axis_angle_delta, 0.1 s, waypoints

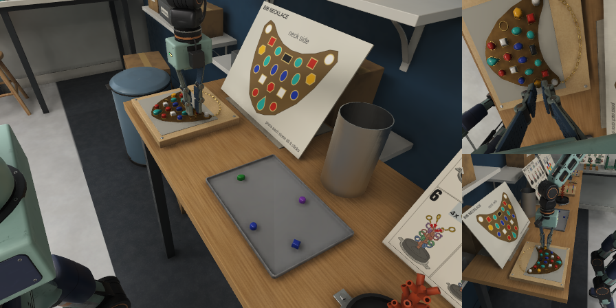R 488 270 66, 1 0 -100, 100 -6 1, 13. Base. Camera 163 -380 489, 44 64 -63, 83 -56 2

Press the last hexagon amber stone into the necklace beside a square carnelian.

position: 0.0 0.0 0.1; rotation: -0.35 0.17 -0.92 0.8; gripper: 0.0
base: 0.0 0.0 0.0
